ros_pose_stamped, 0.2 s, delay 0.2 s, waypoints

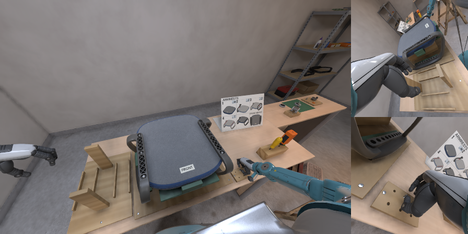R 311 -542 16, 0 0 -100, 99 -14 0, 8, tips 18 30 106, 18 64 108, 7 44 74. L 424 371 386, 0 0 -100, -39 92 0, 50, tips 15 -14 124, 21 -79 125, 4 -79 125. Base. Head -17 41. Camera 102 -25 787, 72 -22 -66, -30 -95 0
right_pose: {position: {x: 0.3110, y: -0.5418, z: 0.0157}, orientation: {x: -0.756, y: -0.655, z: 0.000, w: 0.001}}
right_gripper: {position: 0.0083}
right_thumb: {thumb_x: 0.0178, thumb_y: 0.0305, thumb_z: 0.1064}
right_index: {index_x: 0.0179, index_y: 0.0640, index_z: 0.1083}
right_middle: {middle_x: 0.0066, middle_y: 0.0435, middle_z: 0.0743}
left_pose: {position: {x: 0.4243, y: 0.3714, z: 0.3856}, orientation: {x: -0.201, y: 0.980, z: -0.001, w: 0.000}}
left_gripper: {position: 0.0498}
left_thumb: {thumb_x: 0.0150, thumb_y: -0.0144, thumb_z: 0.1239}
left_index: {index_x: 0.0208, index_y: -0.0790, index_z: 0.1251}
left_middle: {middle_x: 0.0038, middle_y: -0.0794, middle_z: 0.1251}
base: {forward: 0.0000, left: 0.0000, turn_left: 0.000}
head: {pan: -0.302, tilt: 0.721}

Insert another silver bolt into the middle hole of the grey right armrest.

right_pose: {position: {x: 0.3110, y: -0.5418, z: 0.0087}, orientation: {x: -0.755, y: -0.655, z: 0.000, w: 0.000}}
right_gripper: {position: 0.0079}
right_thumb: {thumb_x: 0.0178, thumb_y: 0.0307, thumb_z: 0.1066}
right_middle: {middle_x: 0.0065, middle_y: 0.0437, middle_z: 0.0737}
left_pose: {position: {x: 0.4246, y: 0.3714, z: 0.3857}, orientation: {x: -0.201, y: 0.980, z: -0.001, w: 0.000}}
left_gripper: {position: 0.0500}
left_thumb: {thumb_x: 0.0148, thumb_y: -0.0145, thumb_z: 0.1239}
left_index: {index_x: 0.0208, index_y: -0.0784, index_z: 0.1251}
left_middle: {middle_x: 0.0039, middle_y: -0.0786, middle_z: 0.1250}
base: {forward: 0.0001, left: -0.0003, turn_left: 0.000}
head: {pan: -0.318, tilt: 0.707}
